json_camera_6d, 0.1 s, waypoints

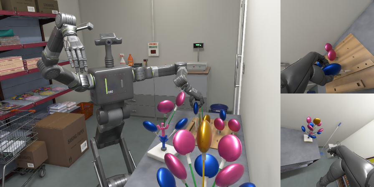R -256 -112 942, 6 96 28, 48 22 -85, 96, tips 15 -12 123, 21 106 124, 4 106 125, -13 107 122, -28 104 102. L 382 86 1501, 12 81 57, -96 -4 26, 28, tips 16 -24 126, 21 -68 126, 5 -67 124, -10 -40 66, -22 -39 60. Base. Camera 1547, -6 -96 -28
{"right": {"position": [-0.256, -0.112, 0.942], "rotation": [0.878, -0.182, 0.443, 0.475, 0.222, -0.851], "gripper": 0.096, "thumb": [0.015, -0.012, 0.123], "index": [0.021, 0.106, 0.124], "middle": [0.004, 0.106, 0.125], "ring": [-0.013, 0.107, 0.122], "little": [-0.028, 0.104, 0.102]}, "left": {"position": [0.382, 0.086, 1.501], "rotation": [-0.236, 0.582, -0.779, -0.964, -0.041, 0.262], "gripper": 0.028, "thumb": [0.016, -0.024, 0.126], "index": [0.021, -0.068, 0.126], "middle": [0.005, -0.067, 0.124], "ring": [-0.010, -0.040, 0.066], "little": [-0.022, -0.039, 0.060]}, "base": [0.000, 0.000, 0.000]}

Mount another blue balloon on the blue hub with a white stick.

{"right": {"position": [-0.256, -0.112, 0.942], "rotation": [0.878, -0.180, 0.443, 0.475, 0.219, -0.852], "gripper": 0.096, "thumb": [0.015, -0.012, 0.123], "index": [0.021, 0.106, 0.124], "middle": [0.004, 0.106, 0.125], "ring": [-0.013, 0.107, 0.122], "little": [-0.028, 0.104, 0.102]}, "left": {"position": [0.381, 0.094, 1.504], "rotation": [-0.234, 0.584, -0.777, -0.965, -0.045, 0.257], "gripper": 0.015, "thumb": [0.016, -0.039, 0.122], "index": [0.021, -0.060, 0.124], "middle": [0.005, -0.062, 0.122], "ring": [-0.010, -0.040, 0.064], "little": [-0.021, -0.039, 0.058]}, "base": [0.000, 0.000, -0.001]}
